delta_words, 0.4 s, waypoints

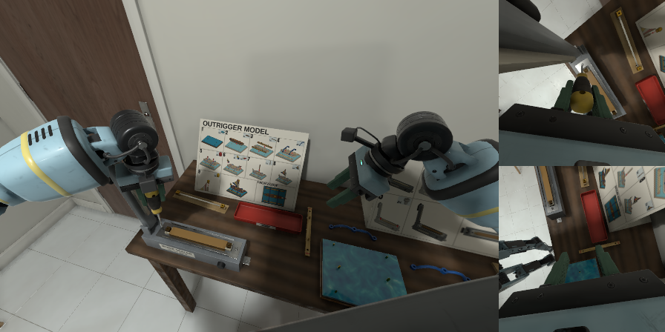R 205 371 325, -44 89 14, 30 0 95, 50. L -254 411 343, -15 99 4, 88 12 45, 33. Base. Head -10 41. Camera 642, 0 66 75, 100 0 0

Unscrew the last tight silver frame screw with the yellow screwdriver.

R right 0 L left 2 up 1 away 1 tipnear 8 cw 50 tipleft 2 close 33 B500500500 E500500
